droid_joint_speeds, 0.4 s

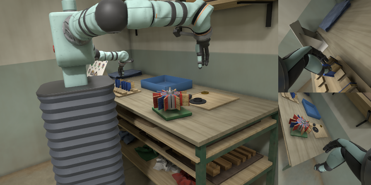R joints 29 91 -29 95 133 -67 -20, 440 -419 1153, 0 0 -100, 71 70 0, 52, tips 13 7 105, 17 72 105, 4 72 105. L joints 17 54 0 54 45 -97 117, 357 708 942, 1 -1 -100, 27 -96 1, 16, tips 13 -25 104, 18 -53 105, 4 -54 105. Torso joints 401. Base. Camera -17 -1131 1286, 26 93 -27, 95 -29 -8

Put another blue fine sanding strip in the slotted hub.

[0.00, 0.00, 0.00, 0.00, 0.00, 0.00, 0.00, 0.35, 0.000, 0.000, 0.000, 0.000, 0.000, 0.000, 0.000, 0.000, 0.000, 0.09, -0.02, -0.06, -0.22, -0.09, 0.16, -0.06, 0.80, 0.000, 0.000, 0.000, 0.000, 0.000, 0.000, 0.000, 0.000, 0.000, 0.000, 0.000, 0.000, 0.000]
